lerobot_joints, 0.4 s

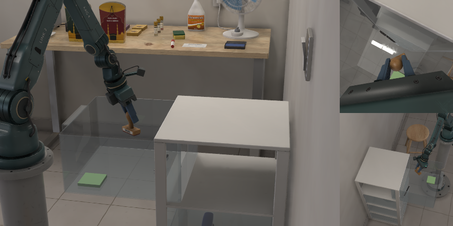R joints -26 32 123 11 7 28, 423 151 217, 36 -3 -93, -9 -100 0, 29. Camera -363 -1254 849, 52 78 -36, 83 -56 -1
{"j1.pos": -26.4, "j2.pos": 32.1, "j3.pos": 122.6, "j4.pos": 10.9, "j5.pos": 6.9, "j6.pos": 28.3, "grip.pos": 27}

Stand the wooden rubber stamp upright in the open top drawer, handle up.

{"j1.pos": -26.3, "j2.pos": 48.7, "j3.pos": 121.1, "j4.pos": 10.8, "j5.pos": -8.0, "j6.pos": 31.1, "grip.pos": 0}
